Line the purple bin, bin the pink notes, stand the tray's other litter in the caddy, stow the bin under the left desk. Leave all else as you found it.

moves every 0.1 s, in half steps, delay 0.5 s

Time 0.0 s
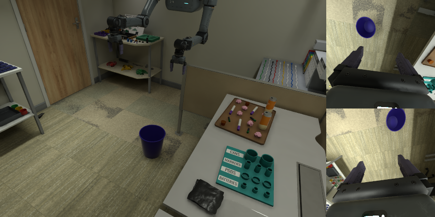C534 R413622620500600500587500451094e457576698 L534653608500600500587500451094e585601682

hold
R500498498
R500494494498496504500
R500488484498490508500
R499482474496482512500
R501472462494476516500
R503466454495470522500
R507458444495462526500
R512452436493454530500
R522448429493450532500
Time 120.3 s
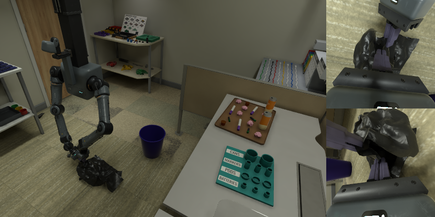C534 R330871561574557464432563462005e268759617 L332856553482598509545500589002e400738532

hold
hold
hold
hold
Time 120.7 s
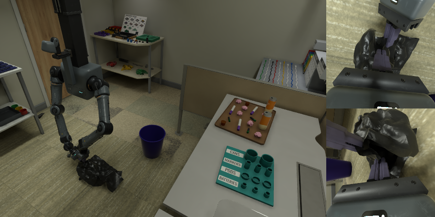C534 R330871561574557464432563462005e268759617 L332856553482598509545500589002e400738532

hold
hold
hold
hold
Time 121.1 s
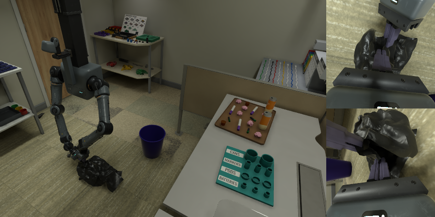C534 R330871561574557464432563462005e268759617 L332856553482598509545500589002e400738532

hold
hold
hold
hold
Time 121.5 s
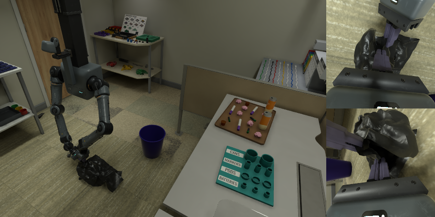C534 R330871561574557464432563462005e268759617 L332856553482598509545500589002e400738532

hold
hold
hold
hold
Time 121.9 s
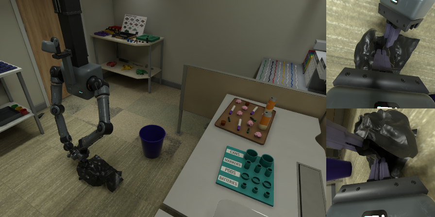C534 R330871561574557464432563462005e268759617 L332856553482598509545500589002e400738532

hold
hold
hold
hold
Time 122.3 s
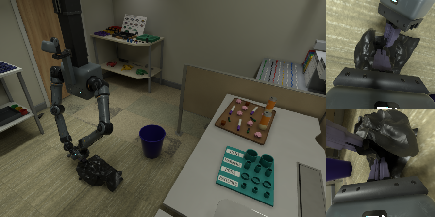C534 R330871561574557464432563462005e268759617 L332856553482598509545500589002e400738532

hold
hold
hold
hold
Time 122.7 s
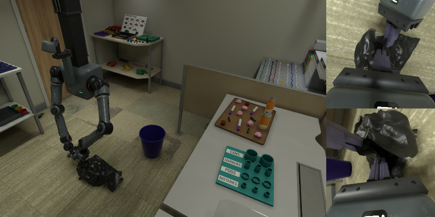C534 R330871561574557464432563462005e268759617 L332856553482598509545500589002e400738532

hold
hold
hold
hold
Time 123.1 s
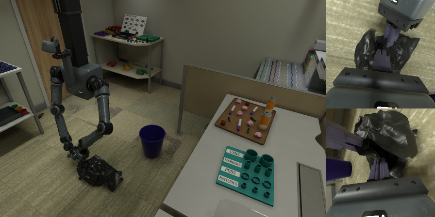C534 R330871561574557464432563462005e268759617 L332856553482598509545500589002e400738532

hold
hold
hold
hold
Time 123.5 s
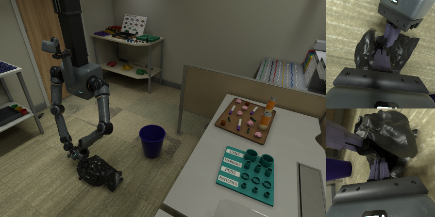C534 R330871561574557464432563462005e268759617 L332856553482598509545500589002e400738532

hold
hold
hold
hold
hold
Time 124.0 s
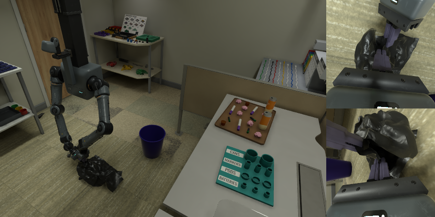C534 R330871561574557464432563462005e268759617 L332856553482598509545500589002e400738532

hold
hold
hold
hold
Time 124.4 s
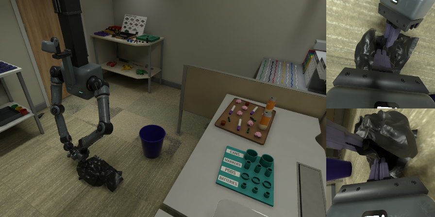C534 R330871561574557464432563462005e268759617 L332856553482598509545500589002e400738532

hold
hold
hold
hold
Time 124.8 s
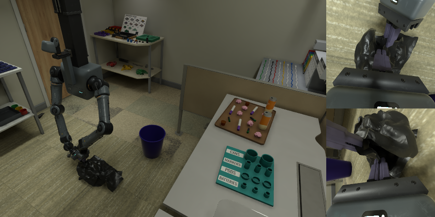C534 R330871561574557464432563462005e268759617 L332856553482598509545500589002e400738532

hold
hold
hold
hold
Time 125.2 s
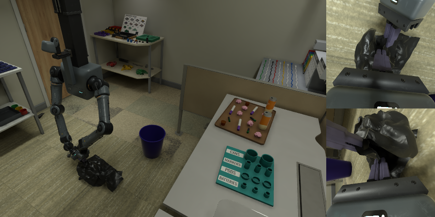C534 R330871561574557464432563462005e268759617 L332856553482598509545500589002e400738532

hold
hold
hold
hold
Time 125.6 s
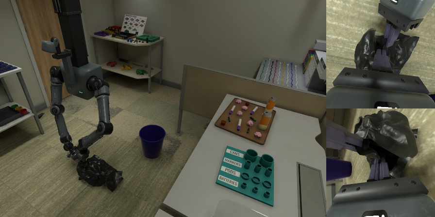C534 R330871561574557464432563462005e268759617 L332856553482598509545500589002e400738532

hold
hold
hold
hold
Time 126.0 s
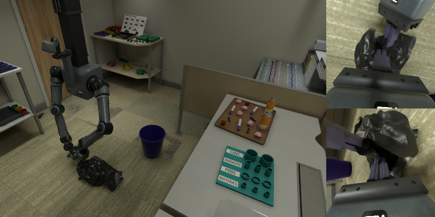C534 R330871561574557464432563462005e268759617 L332856553482598509545500589002e400738532

hold
hold
hold
hold
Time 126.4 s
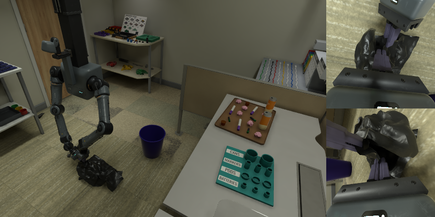C534 R330871561574557464432563462005e268759617 L332856553482598509545500589002e400738532

hold
hold
hold
hold
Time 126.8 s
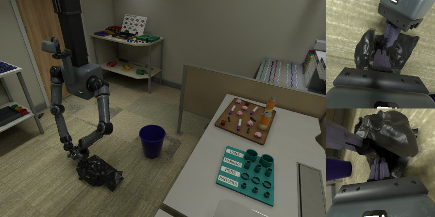C534 R330871561574557464432563462005e268759617 L332856553482598509545500589002e400738532

hold
hold
hold
hold
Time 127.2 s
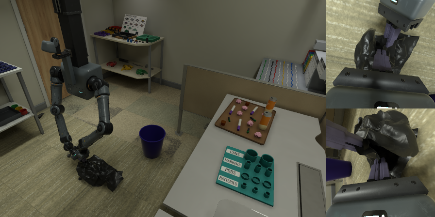C534 R330871561574557464432563462005e268759617 L332856553482598509545500589002e400738532

hold
hold
hold
hold
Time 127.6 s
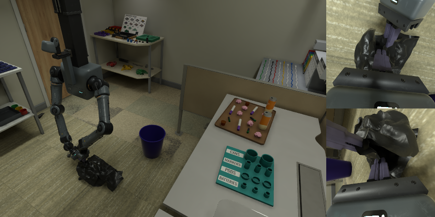C534 R330871561574557464432563462005e268759617 L332856553482598509545500589002e400738532

hold
hold
hold
hold
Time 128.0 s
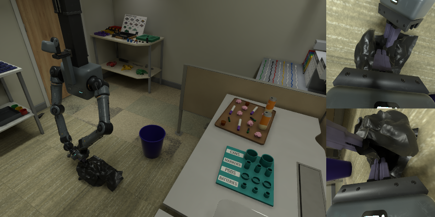C534 R330871561574557464432563462005e268759617 L332856553482598509545500589002e400738532

hold
hold
hold
hold
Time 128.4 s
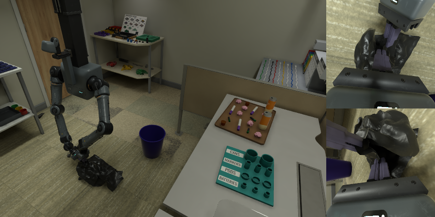C534 R330871561574557464432563462005e268759617 L332856553482598509545500589002e400738532

hold
hold
hold
hold
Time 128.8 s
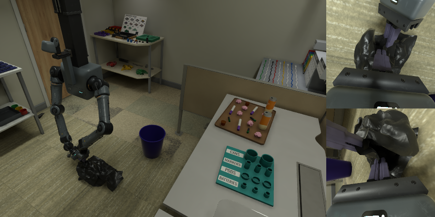C534 R330871561574557464432563462005e268759617 L332856553482598509545500589002e400738532

hold
hold
hold
hold
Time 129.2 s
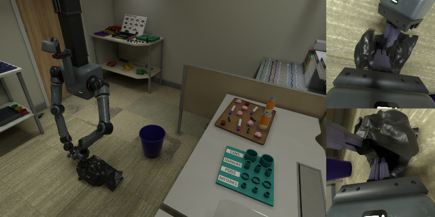C534 R330871561574557464432563462005e268759617 L332856553482598509545500589002e400738532

hold
hold
hold
hold
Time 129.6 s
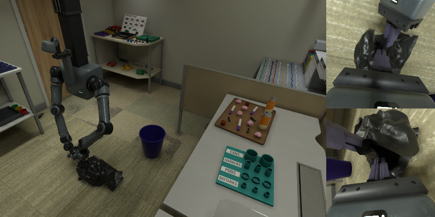C534 R330871561574557464432563462005e268759617 L332856553482598509545500589002e400738532

hold
hold
hold
hold
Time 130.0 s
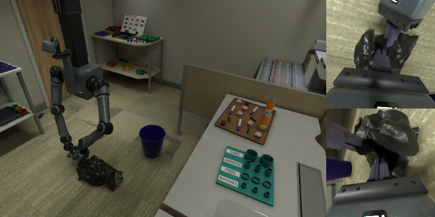C534 R330871561574557464432563462005e268759617 L332856553482598509545500589002e400738532

hold
hold
hold
hold
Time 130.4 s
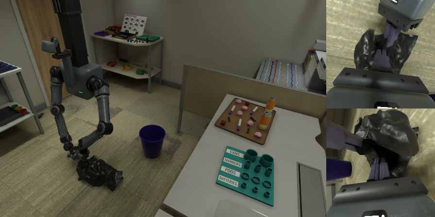C534 R330871561574557464432563462005e268759617 L332856553482598509545500589002e400738532

hold
hold
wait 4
L500500500500500500533
hold
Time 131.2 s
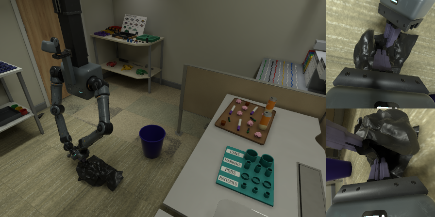C534 R330871561574557464432563462005e268759617 L332856553482598509545500589002e400738532

hold
hold
hold
hold
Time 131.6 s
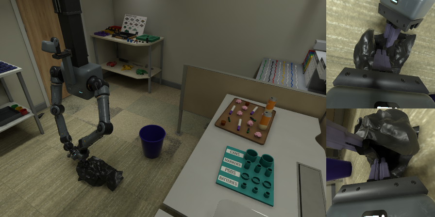C534 R330871561574557464432563462005e268759617 L332856553482598509545500589002e400738532

R500498502 L500498500500500500505
R486490512 L506470498
R467480525 L512436496500500500520
R453474533 L528428501496500494500
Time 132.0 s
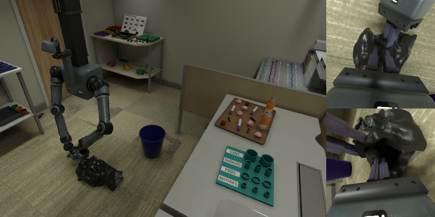C534 R330871561574557464432563462005e268759617 L332856553482598509545500589034e400738532

R453472535 L548438513494502484500
R453474539504502496500 L565456522489502478500
R455476545508506494500 L575474528487502474500
R451478549510508492500 L579484532487504472500
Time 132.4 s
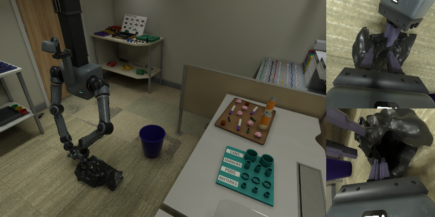C534 R328870563574558464432563462005e258759619 L333852553482598509545500589047e404734530

R447480555512510492500 L575486530487504472500
R443480555514512490500 L559488523487502478500
R441482557516514488500 L540492515492502484500
R443482557516514488500 L526496509496502488500
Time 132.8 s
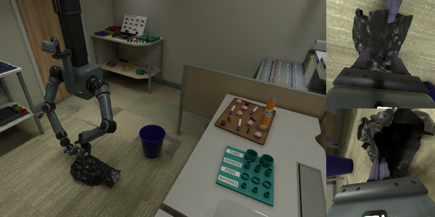C534 R319865570574558464432564463005e244756623 L342840554491600504546501589060e409730528

R445482555516514490500 L514498506
R445482555516514490500 L506500504
R447482557516514488500e463474541 L504500500500500498500
R445482557516514488500
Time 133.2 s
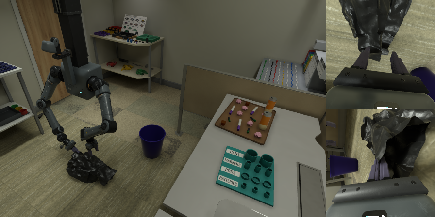C534 R306859583575556464435572476005e228751635 L359836561511599493548501588060e409732529

R443480555516512488500
R443480555514512488500
R445482557514514490500
R445484559516514490500
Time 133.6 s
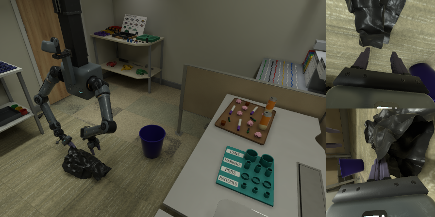C534 R294855596575554462439579493005e218745645 L362836562515599492548500587060e408733530

R445484557516514490500
R455484545514512490500
R469488531510508492500
R482494516
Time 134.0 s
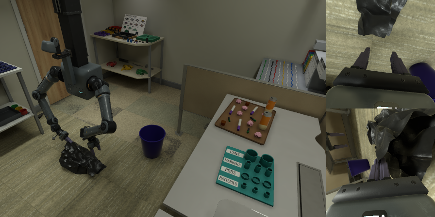C534 R281851608576552460446584508005e212739655 L362836562515599492548500587060e408733529

R492498508502502498500
hold
hold
hold
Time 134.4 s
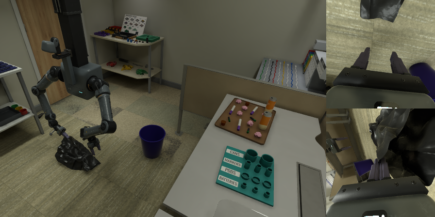C534 R271847619576551459454586522005e208734663 L361836562515599492548500587060e408733529

hold
hold
R500500500
hold
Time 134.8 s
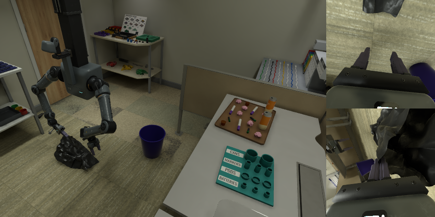C534 R269847621576550458456587524005e208733663 L362836562515599492548500587060e408733529

hold
hold
hold
hold
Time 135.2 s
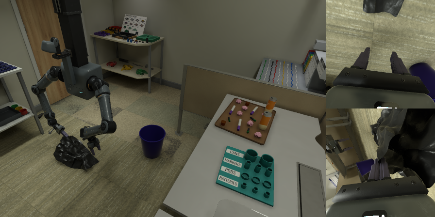C534 R269847621576550458456586524005e208733663 L362836562515599492548500587060e408733530

hold
hold
hold
hold
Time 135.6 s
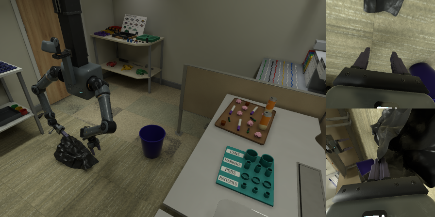C534 R269847621576550458456586524005e208733663 L362836562515599492548500587060e408733530

hold
hold
hold
hold
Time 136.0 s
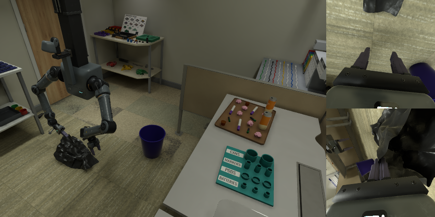C534 R269847621576550458456586524005e208733663 L362836562515599492548500587060e408733530

hold
hold
hold
hold
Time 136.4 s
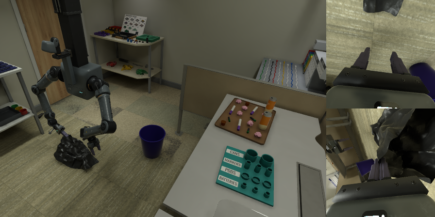C534 R269847621576550458456586524005e208733663 L362836562515599492548500587060e408733530

hold
hold
hold
hold
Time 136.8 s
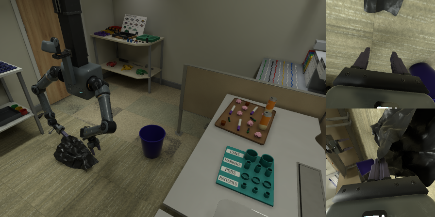C534 R269847621576550458456586524005e208733663 L362836562515599492548500587060e408733530

hold
hold
hold
hold
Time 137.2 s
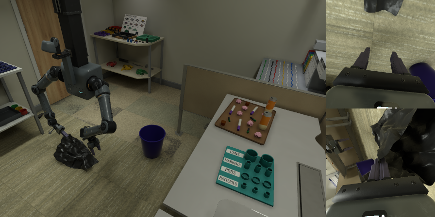C534 R269847621576550458456586524005e208733663 L362836562515599492548500587060e408733530

hold
hold
hold
hold
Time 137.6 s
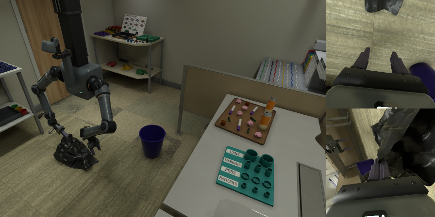C534 R269847621576550458456586524005e208733663 L362836562515599492548500587060e408733530

hold
hold
hold
hold
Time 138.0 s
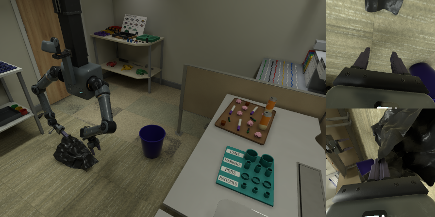C534 R269847621576550458456586524005e208733663 L362836562515599492548500587060e408733530

hold
hold
hold
hold
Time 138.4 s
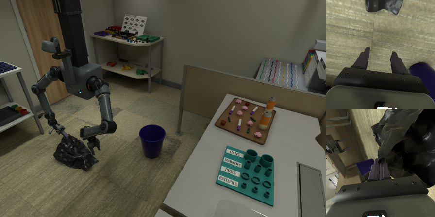C534 R269847621576550458456586524005e208733663 L362836562515599492548500587060e408733530

L476516513506500512500
L451530523513500524500
L443536527515500528500
L441536525515500530500
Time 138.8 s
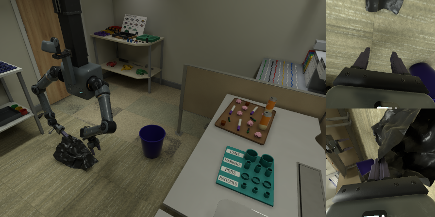C534 R269847621576550458456586524005e208733663 L362836562515599492548500587060e408733530

L441534525515500530500
L441532523515500530500
L441532525517500532500
L443532525515500530500
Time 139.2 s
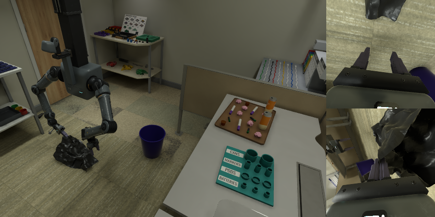C534 R269847621576550458456586524005e208733663 L355840565504600498548500588060e409733531

L454524521511500524500
L468516517508500516500
L482510506506500510500
L490504502
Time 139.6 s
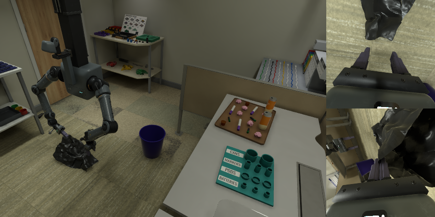C534 R269847621576550458456586524005e208733663 L342848570483598509548500588060e410736533

L498502500
L500500500500500502500
L500500502
hold
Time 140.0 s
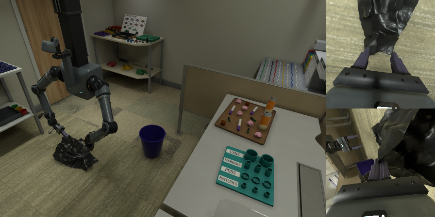C534 R269847621576550458456586524005e208733663 L333853575469593517548500588060e408739535

hold
hold
hold
hold
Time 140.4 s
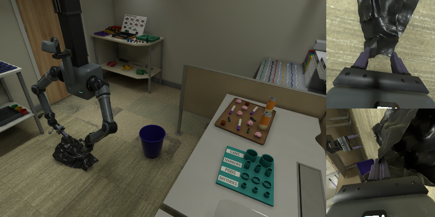C534 R269847621576550458456586524005e208733663 L333853575467593518548501588060e408739536

hold
hold
hold
hold
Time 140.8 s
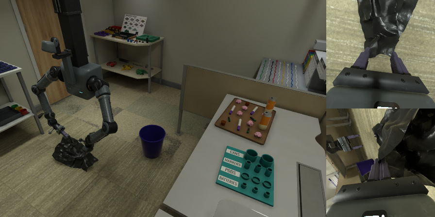C534 R269847621576550458456586524005e208733663 L332853575467593518548501588060e408739536

hold
hold
hold
hold
